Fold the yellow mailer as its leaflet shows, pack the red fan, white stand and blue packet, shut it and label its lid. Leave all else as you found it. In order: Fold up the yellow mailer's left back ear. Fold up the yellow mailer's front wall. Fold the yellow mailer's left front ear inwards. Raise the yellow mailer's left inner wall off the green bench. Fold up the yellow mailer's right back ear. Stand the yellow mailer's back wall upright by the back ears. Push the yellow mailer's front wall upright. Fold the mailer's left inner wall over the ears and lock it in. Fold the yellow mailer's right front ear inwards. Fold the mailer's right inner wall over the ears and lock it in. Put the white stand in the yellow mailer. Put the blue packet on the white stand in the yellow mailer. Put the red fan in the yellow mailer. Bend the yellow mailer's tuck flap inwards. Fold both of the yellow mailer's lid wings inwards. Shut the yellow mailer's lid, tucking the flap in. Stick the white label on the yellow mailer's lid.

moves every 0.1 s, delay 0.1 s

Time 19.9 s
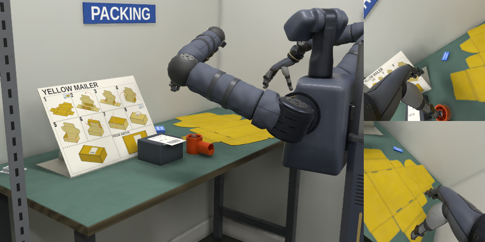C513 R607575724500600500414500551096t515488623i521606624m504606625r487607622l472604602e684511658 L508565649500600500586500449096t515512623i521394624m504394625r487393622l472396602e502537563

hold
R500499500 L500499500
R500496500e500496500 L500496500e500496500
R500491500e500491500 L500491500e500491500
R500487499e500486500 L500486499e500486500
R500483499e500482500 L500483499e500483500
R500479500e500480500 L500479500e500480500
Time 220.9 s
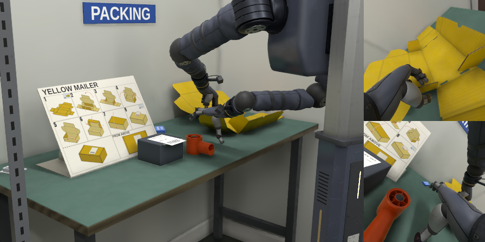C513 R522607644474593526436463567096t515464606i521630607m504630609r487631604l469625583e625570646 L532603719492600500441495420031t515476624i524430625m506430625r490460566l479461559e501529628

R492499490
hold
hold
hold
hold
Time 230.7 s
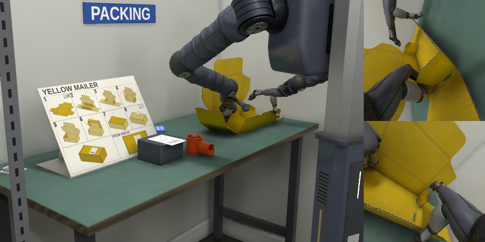C513 R594603743474593526434463566096t515464606i521630607m504630609r487631604l469625583e688533684 L545611710456584532439498421000t515459623i524447626m506449624r490457556l478458551e501539620

R491495509 Lm499513494
R491497508t501500500
R491498507
R494500505
hold
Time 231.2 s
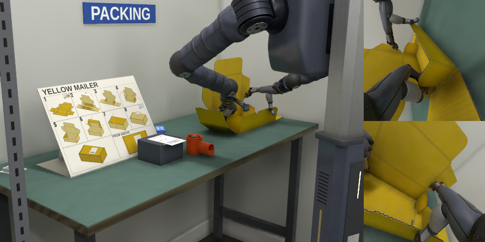C513 R590602746474593526434463566096t515464606i521630607m504630609r487631604l469625583e684532686 L545611710456584532439498420000t515459623i524447626m509448624r490457556l478458551e501539621

hold
hold
R498503501498501499500 L498509499
R497504502496501497500 L498511499
hold
R499502502499500498500
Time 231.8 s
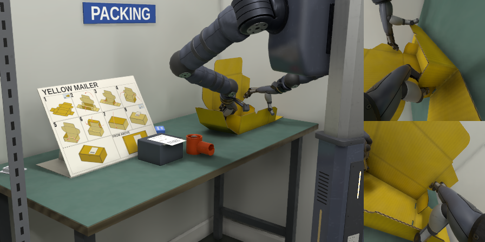C513 R590602746476594523434467567096t515464606i521630607m504630609r487631604l469625583e682529688 L545611710456584532439499420000t515459623i524447626m509448624r490457556l478458551e501539621

R498504502498500498500
R497505503496500497500
R497505503496500496500t500500499
R497505503496500495500e488485511
R497506502495500495500
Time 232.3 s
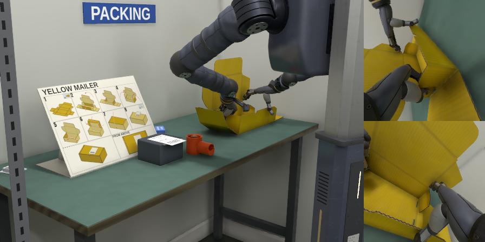C513 R589604746481597518432474569096t515463605i521630607m504630609r487631604l469625583e677524692 L545611710456584532439499420000t515459623i524447626m508448624r490457556l478458551e501539621

R497505503496500496500
Rt500501501 Lt506461475i494522488m496518488
R499502502499500499500
Rt500501502
hold
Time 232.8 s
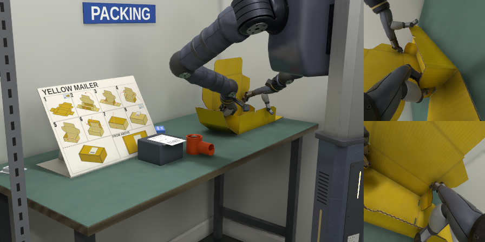C513 R589605746486598514431481570096t515463606i521630607m504630609r487631604l469625583e674521695 L545611710456584532439499421000t515459623i524447625m506449623r490457556l478458551e501539621

Rt500501501
hold
R499503501499500499500
R499506501497500498500
R499507501496500496500
R499508501496500496500
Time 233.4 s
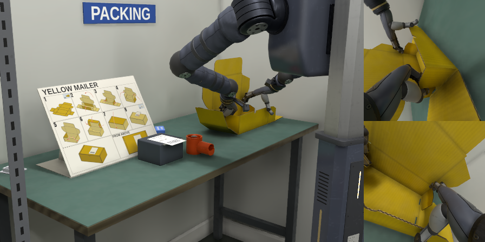C513 R589606746489599511431484570096t515464606i521630607m504631607r487631604l469625583e672519696 L545611710456584532439499420000t515459623i524447626m506449623r490457556l478458551e501539621

R500510501496500496500 Lt506461476i494523488m498517490
hold
R500509501m500495504
hold
Rm500494505 L498510499
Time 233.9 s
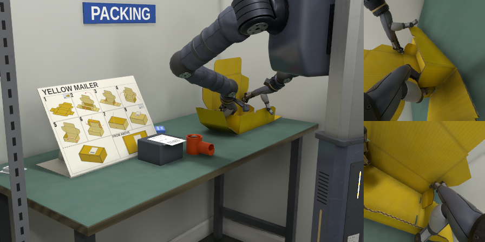C513 R589606746490599510430486570096t515464606i521630607m505634605r487631604l469625583e670518697 L545611710456584532439499421000t515459623i523447626m507448624r490457556l478458551e501539621

Rt501500500m499493505 L499508499t502478491i498512495m498509496
Rm499493506 L500503499500500500500t500501500i500501500m500501500
Rm499492506 L500501500t500501500i500499500m501499500
L500501501t501502500i500497500m501497500
Rm499490507 Lt501502499i500496499m500496499
Rm499488507 Lt501507500i500491500m500492500r500501502l500501501
